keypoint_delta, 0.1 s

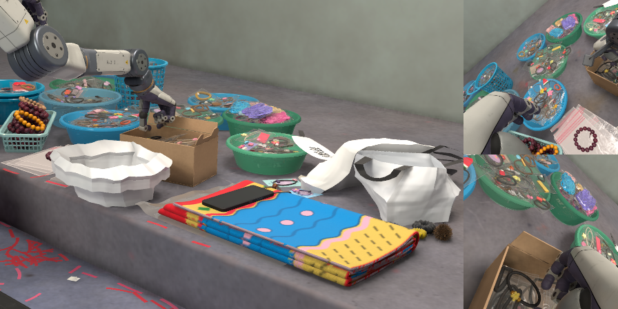R -182 513 1975, 0 100 0, 63 0 78, 13, tips 18 28 106, 17 67 108, 6 43 74, -10 40 66, -22 39 59. L -505 260 1937, 0 100 0, -66 0 -75, 96, tips 15 12 123, 21 -106 124, 4 -106 125, -13 -107 122, -28 -104 102. Camera 620, 1 28 96, 100 -4 0

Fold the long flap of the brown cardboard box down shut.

R506473506498500497503500504t500500500i500500500m500500500r500500499l500500500 L500500500
